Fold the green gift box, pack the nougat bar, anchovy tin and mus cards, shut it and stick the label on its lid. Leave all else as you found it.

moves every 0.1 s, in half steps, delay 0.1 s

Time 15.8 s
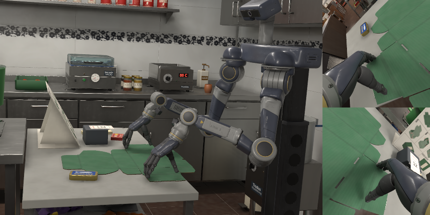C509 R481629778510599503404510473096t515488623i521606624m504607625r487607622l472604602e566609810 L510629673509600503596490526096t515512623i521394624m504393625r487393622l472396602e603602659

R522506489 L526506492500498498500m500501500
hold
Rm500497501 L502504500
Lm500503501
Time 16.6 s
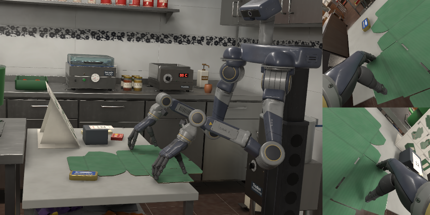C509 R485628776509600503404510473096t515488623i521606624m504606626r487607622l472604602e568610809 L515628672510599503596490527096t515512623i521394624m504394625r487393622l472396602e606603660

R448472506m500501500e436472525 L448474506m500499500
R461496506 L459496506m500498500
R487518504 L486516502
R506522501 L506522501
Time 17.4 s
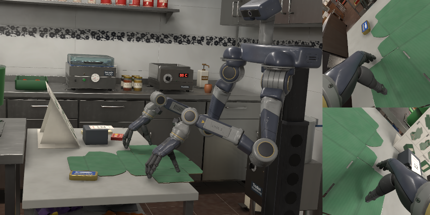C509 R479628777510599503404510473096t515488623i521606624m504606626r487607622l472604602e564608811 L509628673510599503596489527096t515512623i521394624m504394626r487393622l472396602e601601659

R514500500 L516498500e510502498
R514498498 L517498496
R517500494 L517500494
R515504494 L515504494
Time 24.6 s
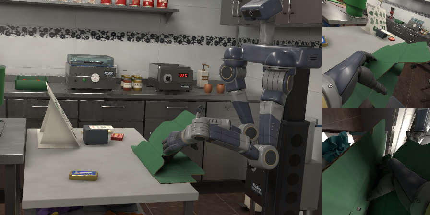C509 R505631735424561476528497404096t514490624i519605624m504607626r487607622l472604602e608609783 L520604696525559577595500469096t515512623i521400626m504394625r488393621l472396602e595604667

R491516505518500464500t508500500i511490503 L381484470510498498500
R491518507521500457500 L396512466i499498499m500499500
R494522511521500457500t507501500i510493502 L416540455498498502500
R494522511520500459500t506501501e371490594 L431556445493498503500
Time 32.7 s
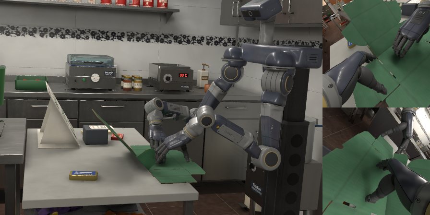C509 R503631735494600495528497404096t515488622i521605624m504607625r487607622l472604602e548601812 L517620692500595531600500498096t515512623i521394624m504393625r487393622l472396602e608612684

Le493502521
Le493502521
Le493500521
Le493500519
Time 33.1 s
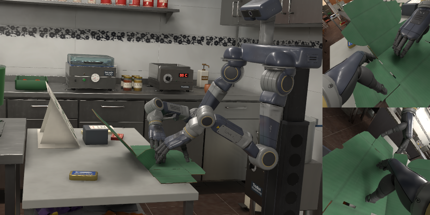C509 R503631735494600495528497404096t515488622i521605624m504607625r487607622l472604602e548601812 L517620692500595531600500498096t515512623i521394624m504393625r487393622l472396602e606612689

Le493500517
Le493500517
Rm502486502 Le491500519
Le491500519
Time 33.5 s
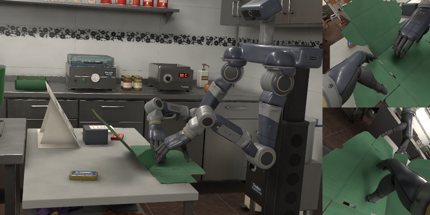C509 R503631735494600495528497404096t515488622i521605624m504607625r487607622l472604602e548601812 L517620692500595531600500498096t515512623i521394624m504393625r487393622l472396602e605612693

R503522507 L504498501504498499500
R501502506 L528486500519488493500e506500511
R495482503 L555476498535476485500
R478482501509504497500t500500501 L567478496541472482500
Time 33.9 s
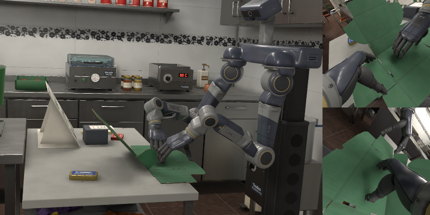C509 R503630735495600497528498404096t518491622i521605624m505599627r487607622l472604602e548601812 L521618692502591540600496504096t515512623i521394624m504393625r487393622l472396602e605612696

R466494497509506495500t497497500m499505499 L572486491543472482500
R460504496507506495500t497497500m499511498 L573496485545474483500
R462506496505504495500m498512498 L571504482547474483500
R476512498m499507499 L567512482549474485500
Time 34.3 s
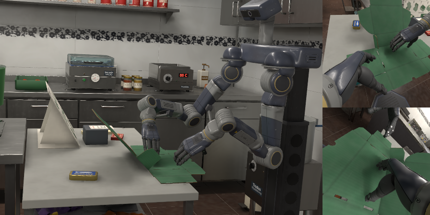C509 R495629735498600502525502403096t516488623i521605624m505601626r487607622l472604602e541596810 L537615691501573569595479521096t515512623i521394624m504393625r487393622l472396602e614613698

R492520501502502500500 L565518482549474485500
R500526502m499502500 L565524482548474487500
R500534502m498502501 L563528483548474487500
R500534500 L557536484548476487500
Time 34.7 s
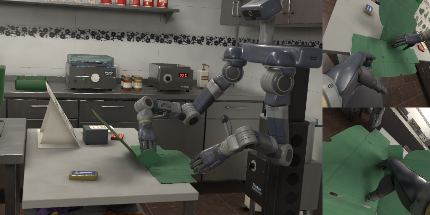C509 R493630735499600500524501403096t516488623i521605624m506605624r487607622l472604602e539595809 L551618688490543590587460529096t515512623i521394624m504393625r487393622l472396602e626612703

Rm497502502 L552542490548476489500
Rm496503503 L547546497546476491500
L540548506544478490500
Rt499500500m495503503 L529552521542480492500e545480523
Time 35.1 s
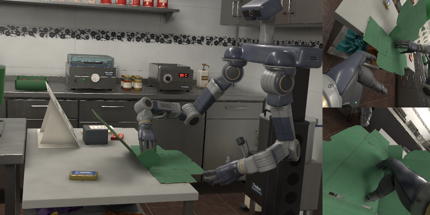C509 R493631734499600498524498403096t516488623i521605624m506605624r487607622l472604602e539595809 L562625687475510596578444526096t515512623i521394624m504393625r487393622l472396602e635609709

L515550537535484493500e549478522
Rm495504503 L490524567521490495500
Rm494504503 L467496596
Rm494505503 L460486607
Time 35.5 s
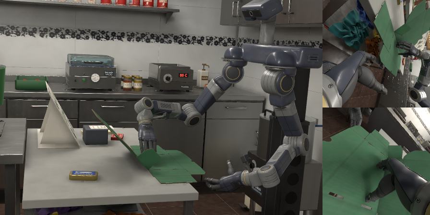C509 R493631734499600498524498403096t515488623i521605624m506604625r487607622l472604602e539595809 L563632699465490593574436521096t515512623i521394624m504393625r487393622l472396602e646604715

L464488602
Rt500501499m494505501 L475480571
Rm493505501 L486468538498500502500
Rt501502500m493505501 L490458515491498505500i501500500
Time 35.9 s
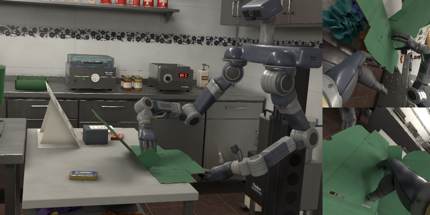C509 R493630735499600497524497403096t515488622i521605624m505606626r487607622l472604602e539595809 L557627718465491593574436521096t515512623i520394624m504393625r487393622l472396602e655597720

Rt501500501 L489452506485494508500
Rt500499501m494504501 L481454505472490514500
L473458508457490518500i502502501
L463466507443490516500i503502501
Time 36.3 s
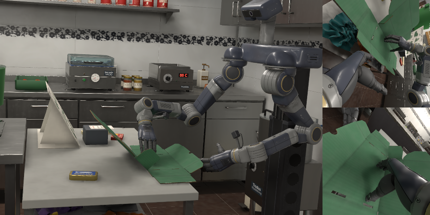C509 R493630734499600497524497403096t515489623i521605624m503608626r487607622l472604602e539595809 L554619720460504591576446536096t515512623i519393624m504393625r487393622l472396602e659592723

Rm496503501 L453474505433490512500
Rt501498499 L449482500432498506500i504502501e491504509
Rm498501501 L450490497432504498500e467524505
Rm499501501 L449498490430514492500i505499500e445548490
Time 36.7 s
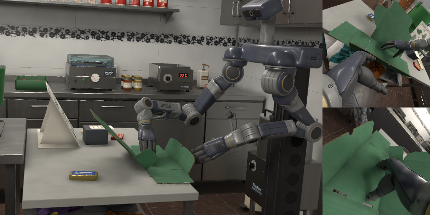C509 R493631734498600497524498403096t515489623i521605624m500609625r487607622l472604602e539595809 L545615721456543579577473558096t515512623i519397625m504393625r487393622l472396602e661590726

Rm499500501 L450502484429524485500i505496499
Rt501499500m500499501 L457508479428530481500
Rt501500500m500498502 L465512477428534481500i502495498
Rt501501500m501498502 L471516477431536486500i501495498
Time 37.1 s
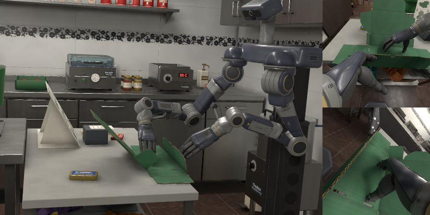C509 R493631734498600498524498403096t515488623i521605624m501609624r487607622l472604602e540595809 L537617717475582551586495551096t515512623i524397625m504396626r487393622l472396602e646603718

Rt501502500m501497502 L477522480438534493500i500495498
Rm502497502 L484524485447526502500i499494498m500496499r500498499
Rt500504501m502496503 L493522491454516511500i498497499
Rt500505501m502495503 L513514494466514523500i497499499m500495499r500495498
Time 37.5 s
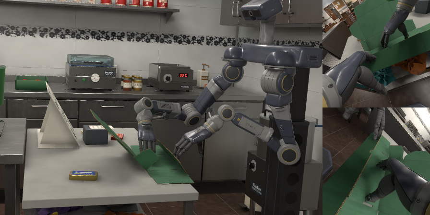C509 R492631734498600498523498403096t516489622i521605624m503610624r487607622l472604602e539595809 L534621713482598511594514529096t515512623i523393624m504396625r488395622l472396602e638609706

R506530501512498498500 L536506491481516534500m500495499e628440521
R508530501m502494503 L552500488488520541500i499500500r500497499e644416495
Rt499504501m502493503 L561500485491522543500m500496500e636402468
R508530499t498504501m502492504 L563506481495524544500m500498500
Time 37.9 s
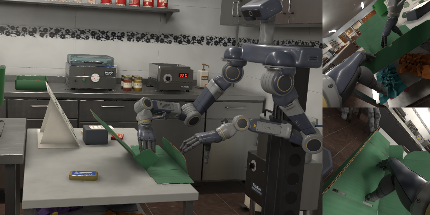C509 R492631735498600498523498403096t517490623i521605624m503610624r487607622l472604602e539595809 L541621711459591504590540515096t515512623i521393624m504392625r488393621l472396602e659597709

Rm502491504 L560510477497526544500m500501500
Rt498504501 L518498464499526534500i500501500m500503500r499500500
Rm503491503 L466484455501524520500r500501501
Rm503490503 L432484451502522514500
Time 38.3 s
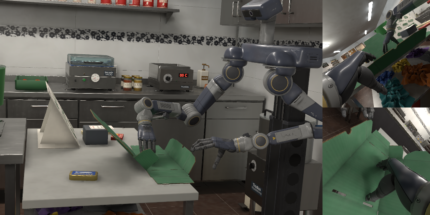C509 R492631734498600498523498403096t515490623i521605624m503609625r487607622l472604602e539595809 L549620705437577513577564497096t515512623i521394624m504393625r487392621l472396602e676581690

L422500452502524516500e417536378
Rm503490503 L425514458502522514500r500501500
L455512477503512509500
Rm503490503 L483504493
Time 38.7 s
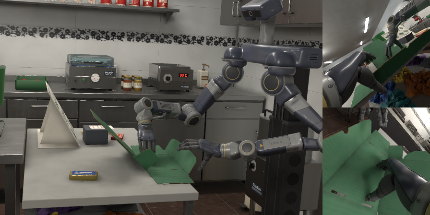C509 R492631734498600497523498403096t516489623i521605624m504608625r487607622l472604602e539595809 L534620696433570525568571485096t515512623i521394624m504393625r488393622l472396602e660588662

hold
Rt499503500 L500500502
hold
Rt499503501m503489504
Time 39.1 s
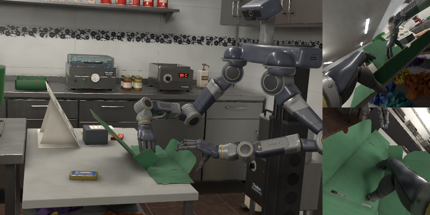C509 R492631734498600498523498403096t515490623i521605624m504608625r487607622l472604602e539595809 L533620696432569525568572486096t515512623i521394624m504393625r488393622l472396602e658589661

Rt499503501
hold
Rm503489503
Rm503488503
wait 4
Rt499502500
Rm502488503
hold
Rt499503501
Rt500503501m503487503
hold
hold
L464486482490496499500
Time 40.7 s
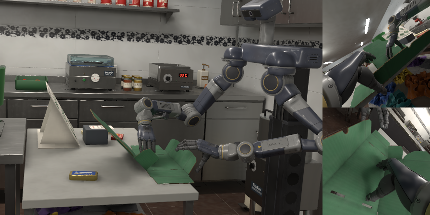C509 R492631734498600497523498403096t515490623i521605624m504607625r487607622l472604602e539595809 L533620696432569525568572486096t515512623i521394624m504393625r488393622l472396602e658589661

L432472470482492495500
Rt500502500 L423468486487494490500
L428470509492500485500
L434474535494506483500
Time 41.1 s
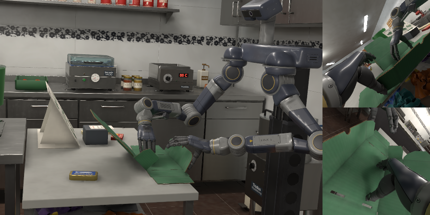C509 R492631734498600497523498403096t515490623i521605624m504607625r487607622l472604602e539595809 L522616692434574517572568483096t515513623i521394624m504393625r488393622l472396602e646590652

L444478550494506483500
L460488549496498485500
L476496539496490487500t500498500e449538529
L485502532496488485500t501498501e479570572
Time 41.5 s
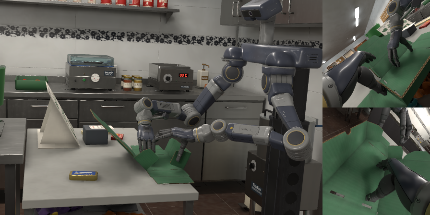C509 R492631733499600497523498403096t516490623i521605624m504606625r487607622l472604602e539595809 L510612700445582516579557478096t515514622i521394624m504393625r488393622l472396602e622587640

Rm502487503 L485502530496488485500t501497501e494596620
L489508531496486485500e503598656
L496514530496480483500e504580673
L500516528496476483500e505556685
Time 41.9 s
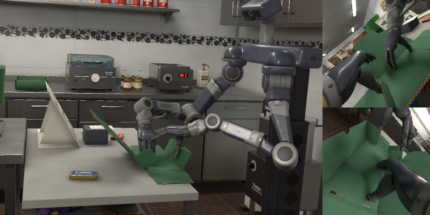C509 R492631733498600497523498403096t515490623i521605624m504606625r487607622l472604602e539595809 L508613706454588508587547485096t514512623i521394624m504393625r488393622l472396602e620605663

L502518529498476484500t502499500e503530693
L510526530499472480500e501508640
L522534530499468478500
L518526517500474486500t502501500
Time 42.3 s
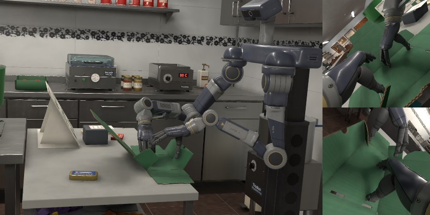C509 R492631734498600497523498403096t515490623i521605624m504607625r487607622l472604602e539595809 L509618712466594500594534502096t514510623i521394624m504393625r488393622l472396602e620613700

hold
Rm502487503 L492486487500514510500t502502499
Rt500502501 L476462470500540526500e506502408
L479456452501546535500e521494388
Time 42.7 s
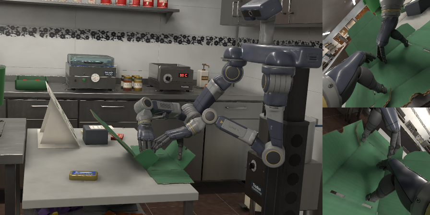C509 R492631734498600497523498403096t515491623i521605624m504607625r487607622l472604602e539595809 L511620714470595498595530508096t516510623i521394624m504393625r488393622l472396602e620613699

L500468445503538535500t499502500e544478369
Rt501502500 L514480446505532531500e554462367
L512490461505520521500e539466413
L504496484t499500500
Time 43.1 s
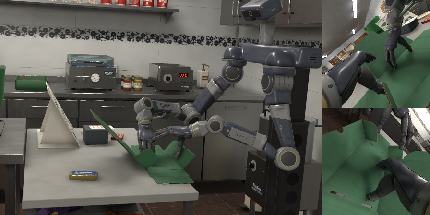C509 R492631733498600497523498403096t515490623i521605624m504606625r487607622l472604602e539595809 L509612703449585512583553481096t516513623i521394624m504393625r488393622l472396602e628608673

hold
hold
hold
hold
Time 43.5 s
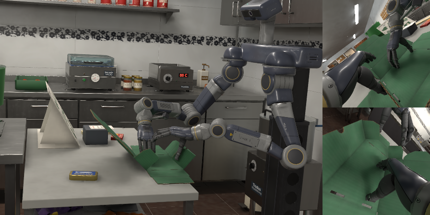C509 R492631733498600497523498403096t515491623i521605624m504607625r487607622l472604602e539595809 L510612701446583514580556479096t515513623i521394624m504393625r487393622l472396602e630606669

hold
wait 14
L532482501479498493500
L566468504458494486500
L578470520450492484500
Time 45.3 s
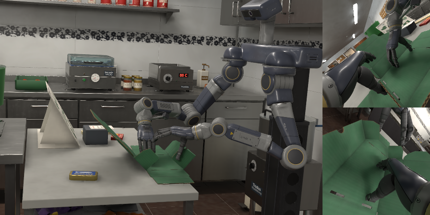C509 R492631733499600497523498403096t516491622i521605624m504606625r487607622l472604602e539595809 L512610701448585509581553476096t515513623i521394624m504393625r488393622l472396602e631606670

L577484538447494486500e492502501
L569498553447496490500e476504496
L558512559447500492500e465510505
L546530559450504495500
